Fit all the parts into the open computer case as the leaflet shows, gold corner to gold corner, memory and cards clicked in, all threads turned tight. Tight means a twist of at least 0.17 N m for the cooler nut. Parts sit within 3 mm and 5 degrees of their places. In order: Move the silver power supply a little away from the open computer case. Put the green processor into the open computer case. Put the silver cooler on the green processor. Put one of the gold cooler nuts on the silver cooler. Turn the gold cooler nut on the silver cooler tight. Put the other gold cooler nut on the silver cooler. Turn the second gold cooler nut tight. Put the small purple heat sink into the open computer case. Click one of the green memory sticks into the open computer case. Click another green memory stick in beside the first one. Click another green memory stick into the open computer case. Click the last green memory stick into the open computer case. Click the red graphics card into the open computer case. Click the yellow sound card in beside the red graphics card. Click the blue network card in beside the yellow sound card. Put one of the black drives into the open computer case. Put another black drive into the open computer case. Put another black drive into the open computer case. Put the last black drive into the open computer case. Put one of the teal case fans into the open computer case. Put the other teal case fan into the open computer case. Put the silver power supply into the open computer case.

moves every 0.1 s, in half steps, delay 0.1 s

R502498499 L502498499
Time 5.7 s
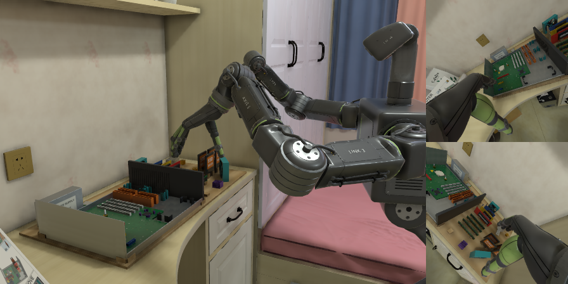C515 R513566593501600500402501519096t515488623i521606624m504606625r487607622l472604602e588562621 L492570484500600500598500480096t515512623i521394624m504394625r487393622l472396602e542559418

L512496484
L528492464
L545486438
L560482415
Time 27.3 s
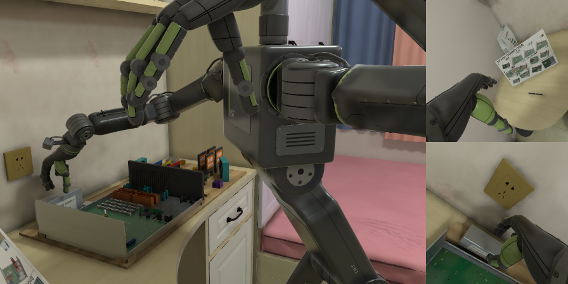C515 R381610518501600500410501544052t515513624i523580625m506580625r490540566l478539560e460555559 L498518342500600500597500524096t515512623i521394624m504394625r487393622l472396602e578518336

R501524502
R501516502
R503508500
R503504500
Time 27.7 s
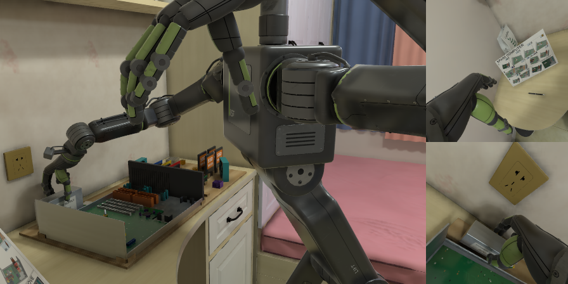C515 R381615518501600500410501544052t515513624i523580625m506580625r490540566l478539560e461557558 L498518342500600500597500524096t515512623i521394624m504394625r487393622l472396602e578518336

hold
R501498502
hold
Rt500505500i500495500m500495500
hold
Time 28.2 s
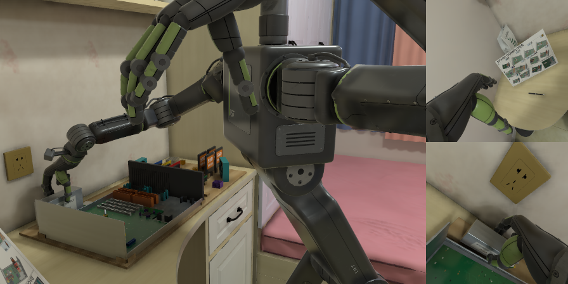C515 R381615518501600500410501544050t515514624i523579625m506579625r490540566l478539560e461557558 L498518342500600500597500524096t515512623i521394624m504394625r487393622l472396602e578518336

Rt500505500m500495500
Rt500504500i500495500m500495500
Rt500504500m500495500
Ri501500500m501500500
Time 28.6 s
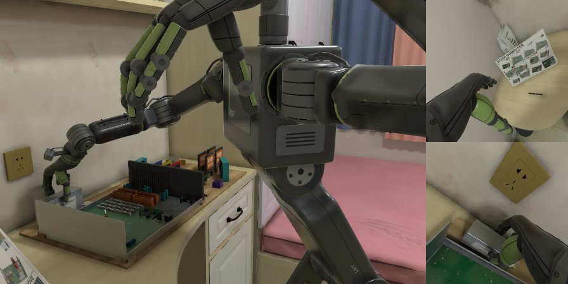C515 R381615518501600500410500544040t515519624i523574625m506574626r490540566l478539560e461557558 L498518342500600500597500524096t515512623i521394624m504394625r487393622l472396602e578518336

Rt500504500i500501500m500501499
Ri500497500m500496499
Rt501512497i499490498m499490497r500500498l501500498
Rt502521495i499485497m499485496r500500497
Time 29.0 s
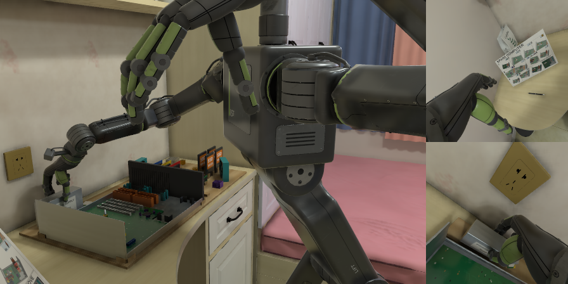C515 R381615518501600500410500544038t515522624i524574626m506574625r490540566l478539560e461557558 L498518342500600500597500524096t515512623i521394624m504394625r487393622l472396602e578518336

Rt502523494m500486496l501501497
R503496500t502524493i499486497m500486496r500500497
R503492500r500500497l501500497
R499472496l500500498
R493454490i498487497r500500497l500500498
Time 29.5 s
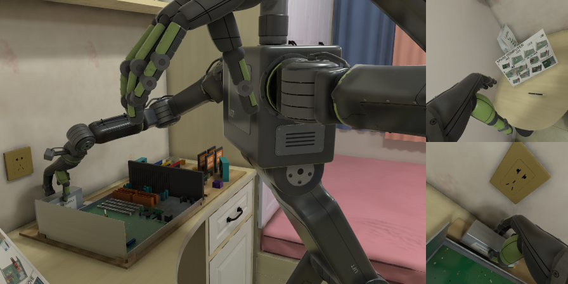C515 R381615518501600500410501544035t515522624i524572625m507572625r490540562l479540556e461557558 L498518342500600500597500524096t515512623i521394624m504394625r487393622l472396602e578518336

R475458471500498500500l500500498
R464478457
R475498469r500501497l500501498
R491510491
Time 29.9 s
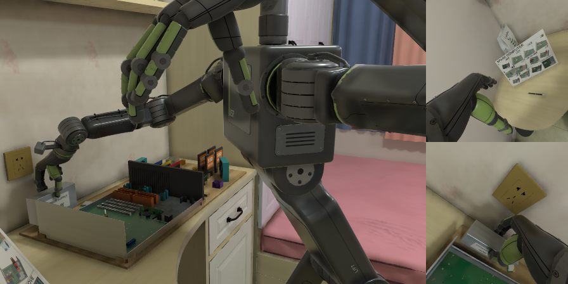C515 R375610511502600500410501543035t515522624i524572625m506572626r490540559l479540553e455556551 L498518342500600500597500524096t515512623i521394624m504394625r487393622l472396602e578518336

R502508503
Rr500501499l500501499
hold
hold
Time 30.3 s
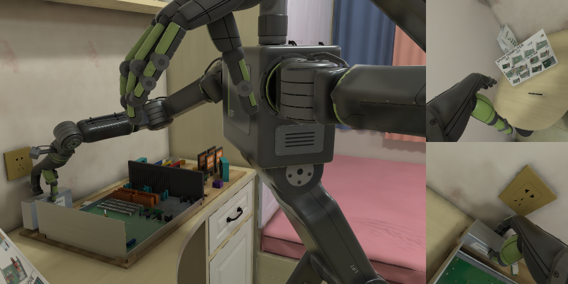C515 R375612511501600500410501543035t515522624i524572625m506572626r490541557l478541552e456557550 L498518342500600500597500524096t515512623i521394624m504394625r487393622l472396602e578518336

R498500501504498499500r499501499
R497504500509498499500
R500504500
R500504500e496496498
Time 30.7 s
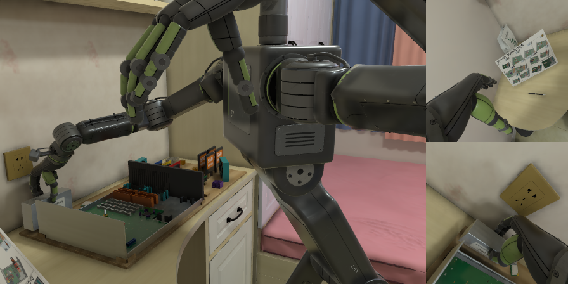C515 R375614511502600504409500542035t515522624i524572625m506572626r490542556l478542551e455557549 L498518342500600500597500524096t515512623i521394624m504394625r487393622l472396602e578518336

R503504500
R501500502
hold
R503496500
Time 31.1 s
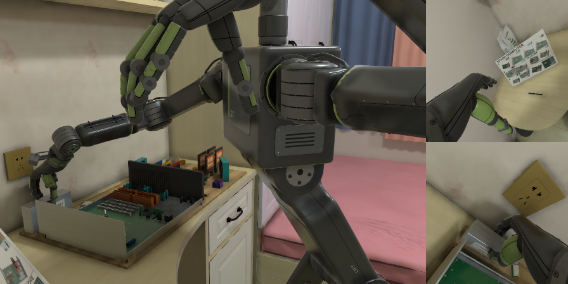C515 R375615511502600504409500542035t515522624i524572625m506572626r489542556l478542551e455557549 L498518342500600500597500524096t515512623i521394624m504394625r487393622l472396602e578518336

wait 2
R503500500t501513497i499493499m500493498
Rt500499500i500499500m500499500
Rt500498500i500502500m500502500
Rt500496500i500504500m500504500
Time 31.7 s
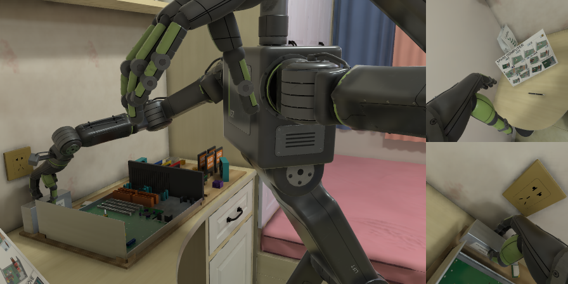C515 R374615511502600504409500542037t515521624i524573626m507573626r489542556l478542551e455557549 L498518342500600500597500524096t515512623i521394624m504394625r487393622l472396602e578518336

Rt500493500i500507500m500507500r500499502l500500501
Rt500494500i500507499m500506499r501497503l500500503
Rt500497500i500503500m500503499r500498506l501498505
Ri500499500r500499504l501499503
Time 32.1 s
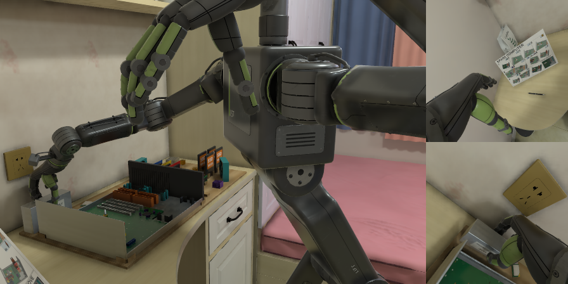C515 R375616511502600504409500542051t515514624i524581625m507580625r490540559l478541554e455557548 L498518342500600500597500524096t515512623i521394624m504394625r487393622l472396602e577518336

R502490503m500499500r500500503l501498504
R501474502i500499500r500500502
R501466502r500500502l501499503
R501472502r500500502l500500502
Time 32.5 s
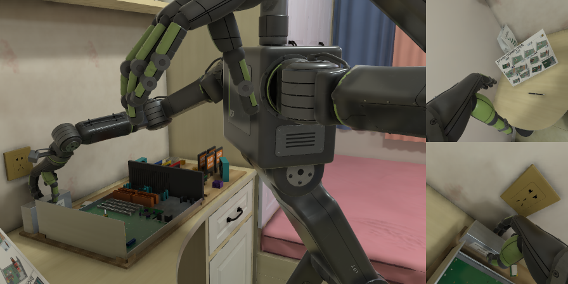C515 R375612511502600504409500542050t515515624i524579625m507579625r490540563l479539558e455557549 L498518342500600500597500524096t515512623i521394624m504394625r487393622l472396602e577518336

R501482502r500500502
Rr500500502l500500501
hold
hold
hold
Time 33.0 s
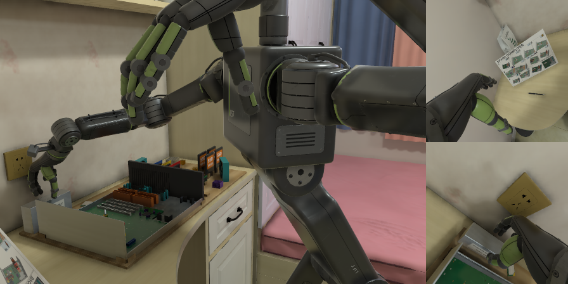C515 R375609511502600504409500542050t515515624i524579625m507579625r490540566l479539560e454555550 L498518342500600500597500524096t515512623i521394624m504394625r487393622l472396602e577518336

hold
Rt500497501i499504501m499495498
Rt500489501i497513501m498483489
Rt500480501i494521500m499470471
Rt500478498i493521497m500471458
Rt500484497m502484465
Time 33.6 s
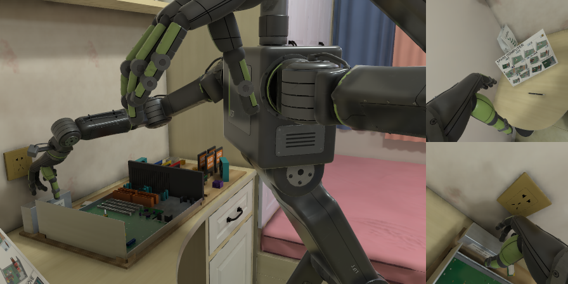C515 R375609511502600504409500542061t515499626i519597626m505554605r490540566l479539560e454555550 L498518342500600500597500524096t515512623i521394624m504394625r487393622l472396602e577518336

Ri497506498m501494479
Rt500497499m500499491
hold
hold
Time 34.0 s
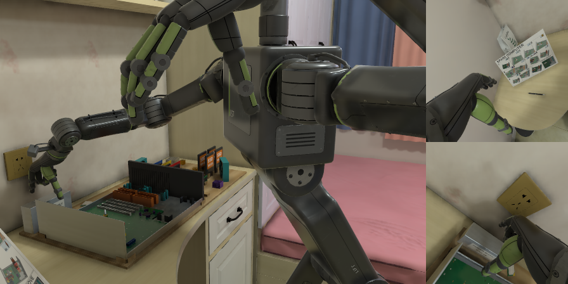C515 R375609511502600504409500542072t515488623i515606624m506544575r490540566l479539560e454555550 L498518342500600500597500524096t515512623i521394624m504394625r487393622l472396602e577518336

R509498516500514500500t500510502i500494502
R519500533498532501500t500516501i500488502
R528502549498548501500t500516498i500488501
R533502560498558501500t500511494i500489497
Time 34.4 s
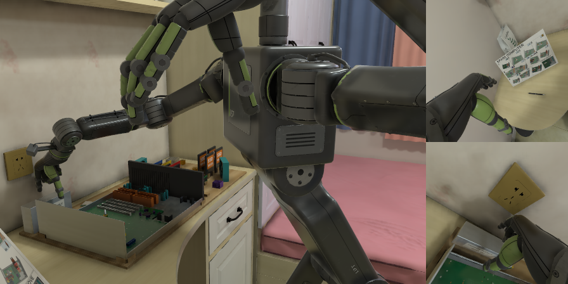C515 R378610517502600503421500561052t515502624i515594626m506544574r490540566l479539560e456556551 L498518342500600500597500524096t515512623i521394624m504394625r487393622l472396602e577518336

R535504566498566501500t501511487i500490491
R536510568498568501500t501510485i501487482e506504505
R538518566498568501500t500505491i501490485
R538526566498568501500t500503494i500497492
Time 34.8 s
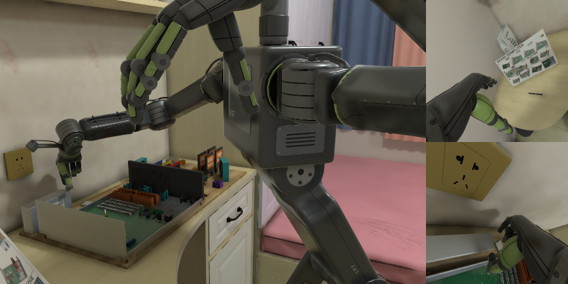C515 R385612530502600501455500589033t516514610i516580612m506544574r490540566l479539560e457558552 L498518342500600500597500524096t515512623i521394624m504394625r487393622l472396602e577518336

R537542562500564500500t499502499i499500502
R532554555501558502500t500507498i500495501m501500498r500501499l500500498
R524560540501542502500t500502500i501496498m501500500r500501500l501500500
R513558525500524500500t501507499i502492495m500500498r500501498l500500498
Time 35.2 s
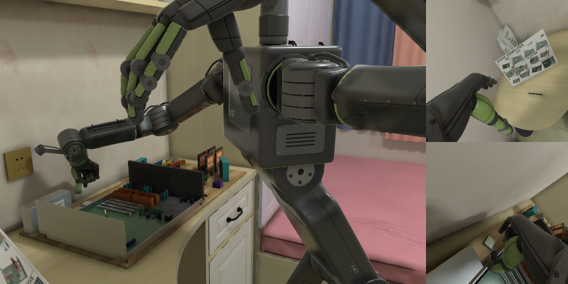C515 R392622543501600500500500600026t516519607i516576610m506544573r490540565l478539559e459562551 L498518342500600500597500524096t515512623i521394624m504394625r487393622l472396602e577518336

R507544513500512500500t500497500i500503499m500500501r500500501l500500501
R505526507
R504510502i499505501
R503502500501500502500
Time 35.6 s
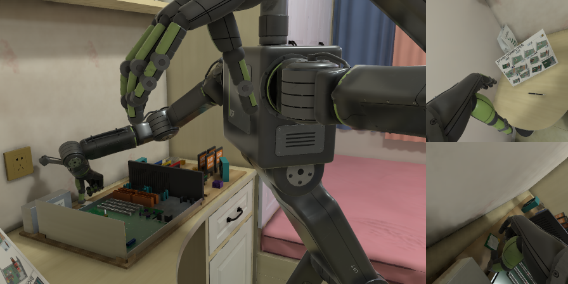C515 R393631545501600500508500600028t516517607i516577608m506544574r490540566l478539560e460566548 L498518342500600500597500524096t515512623i521394624m504394625r487393622l472396602e578518336

R501498502
hold
hold
R497508502498502501500
R495518503500506503500
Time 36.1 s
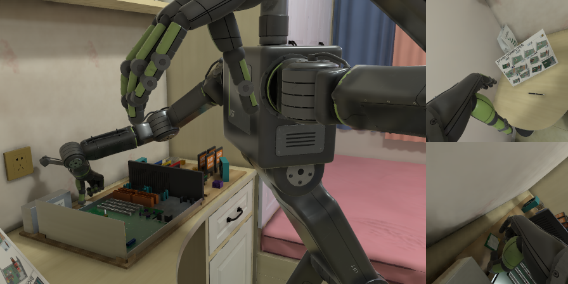C515 R393631545500600500508500600029t516516607i516577607m506544574r490540566l478539560e460566548 L498518342500600500597500524096t515512623i521394624m504394625r487393622l472396602e578518336

R497520502
R498514501
R500508500
hold
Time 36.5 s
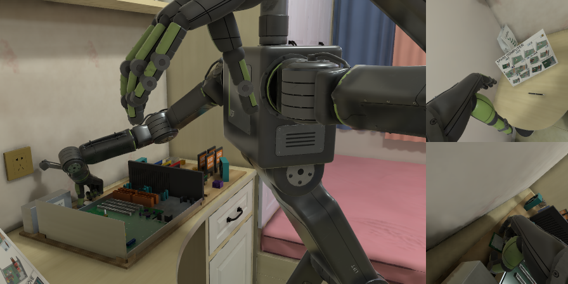C515 R392635545499600500511500599029t516516607i516577607m506544574r490540566l478539560e459567545 L498518342500600500597500524096t515512623i521394624m504394625r487393622l472396602e577518336

hold
hold
Rt501506499i501495500
hold
hold
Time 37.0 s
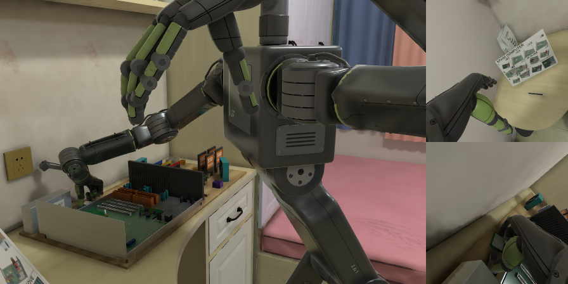C515 R392635545499600500511500599023t516521606i517574607m506544574r490540566l478539560e459567545 L498518342500600500597500524096t515512623i521394624m504394625r487393622l472396602e577518336

Ri500495500
Ri500495500
Rt500499500i500495500
Rt500498500i500499500
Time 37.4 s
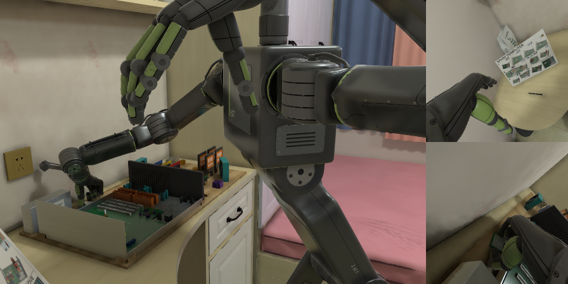C515 R392635546499600500511500599020t517522606i517571607m506544574r490540566l478539560e459567545 L498518342500600500597500524096t515512623i521394624m504394625r487393622l472396602e577518336

Rt500501500i500498499m500500498r500500498l501500498
R501498502i500498499m500500497r500500497
R501496502t500504499i500496499m500500497l501500497
R501492502i501495499m500500497r500500497
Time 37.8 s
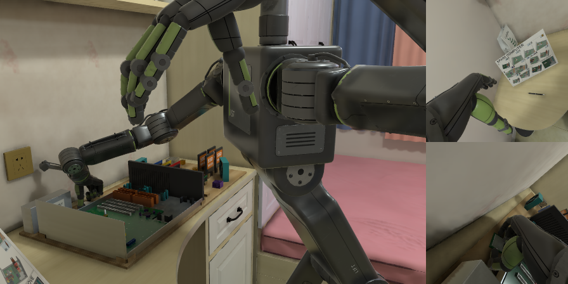C515 R392635545499600500511500599020t517522607i517570607m506544571r490540563l479539557e459567545 L498518342500600500597500524096t515512623i521394624m504394625r487393622l472396602e578518336

R501486502m500500497r500500497l500500497
R501480502m500500497e495488511
R501478502m500500497r500500497l500501498
R503474500500494500500
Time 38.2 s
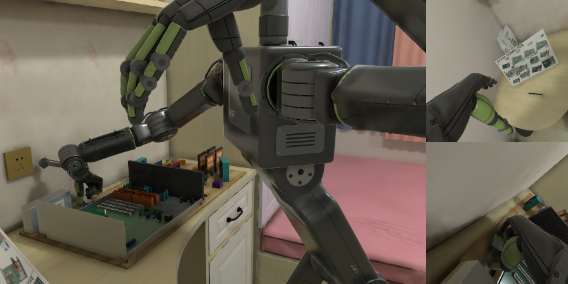C515 R392632545499600500511500599020t517522607i517570608m506544568r490540560l479539555e459565547 L498518342500600500597500524096t515512623i521394624m504394625r487393622l472396602e577518336

R505466497500484500500m500500497r500501498l500501498
R506462491500466500500
R510466483499444498500
R513472476500430500500m500501499r500501499l500501499
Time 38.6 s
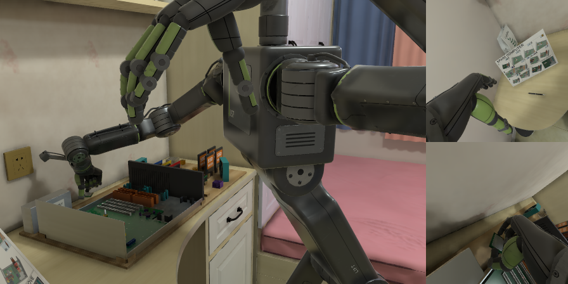C515 R393625544499600500491500600020t517522607i517570608m507544565r490541558l479540553e461563552 L498518342500600500597500524096t515512623i521394624m504394625r487393622l472396602e577518336

R511474475500426500500
R511474475500424500500
R511474475500424500500e531460557
R511474475500426500500
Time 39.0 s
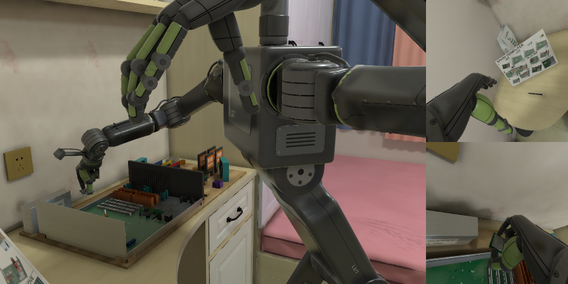C515 R396619537500600500433499574020t517522607i517570608m506545564r490542558l478541552e470556568 L498518342500600500597500524096t515512623i521394624m504394625r487393622l472396602e577518336

R513476473498426501500
R514478475497424500500
R513478476500424500500
R511484475500424500500
